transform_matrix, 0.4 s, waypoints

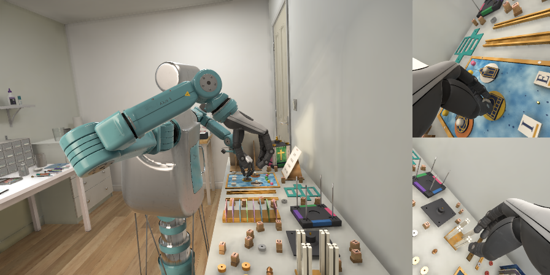R 360 -400 334, 0 0 -100, 99 17 0, 19, tips 15 30 124, 22 65 126, 4 64 125. L 352 369 41, -2 1 -100, -86 51 2, 7, tips 15 -35 125, 21 -56 126, 4 -57 125. Base. Camera 337 -995 507, -15 98 -17, 99 13 -8
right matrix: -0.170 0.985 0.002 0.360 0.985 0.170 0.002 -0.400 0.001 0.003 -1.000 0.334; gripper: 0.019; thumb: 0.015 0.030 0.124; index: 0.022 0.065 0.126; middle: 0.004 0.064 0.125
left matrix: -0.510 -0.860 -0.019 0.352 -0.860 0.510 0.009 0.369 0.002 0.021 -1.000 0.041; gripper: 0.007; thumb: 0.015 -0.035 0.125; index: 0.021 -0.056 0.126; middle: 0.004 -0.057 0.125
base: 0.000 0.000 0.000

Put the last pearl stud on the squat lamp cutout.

right gripper: 0.020
left matrix: -0.510 -0.860 -0.019 0.353 -0.860 0.510 0.009 0.369 0.002 0.021 -1.000 0.034; gripper: 0.000; thumb: 0.016 -0.041 0.124; index: 0.021 -0.052 0.124; middle: 0.005 -0.057 0.125
